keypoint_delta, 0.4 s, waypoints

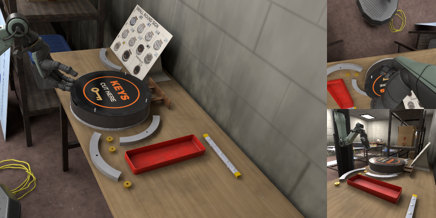R -249 694 1054, 93 34 -12, -28 89 36, 77, tips 19 8 149, 27 105 150, 5 105 150, -16 105 145. Base. Camera 908, 9 59 80, 99 -16 0

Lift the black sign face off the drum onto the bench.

R450499486503494623486511545t500500500i500500500m500500500r500500500 B500500500
